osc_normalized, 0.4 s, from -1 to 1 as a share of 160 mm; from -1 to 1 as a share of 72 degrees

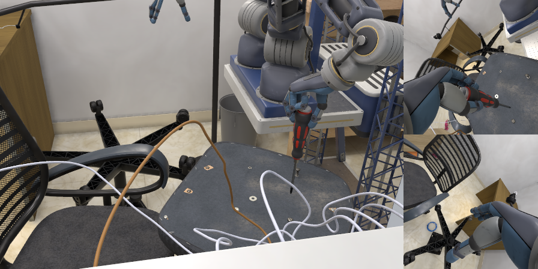R 521 8 952, 0 0 -100, 100 0 0, 81, tips 13 -10 103, 18 89 104, 3 90 105, -11 90 102. L 316 536 887, 4 -3 -100, -63 77 -4, 21, tips 7 -20 104, 20 -51 105, 4 -55 105, -8 -37 47. Camera 650 1224 1289, -16 -84 -51, -98 18 1

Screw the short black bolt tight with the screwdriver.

[0.000, 0.000, 0.000, 0.000, 0.000, 0.000, -1.00, 0.000, 0.000, 0.000, 0.000, 0.000, 0.000, 0.000, 0.000, 0.000, 0.000, 0.000, 0.000, -0.165, -0.341, 0.033, 0.001, -0.002, 0.388, 0.87, 0.017, -0.005, 0.000, 0.000, 0.000, 0.000, 0.000, 0.000, 0.000, 0.000, 0.000, 0.000]
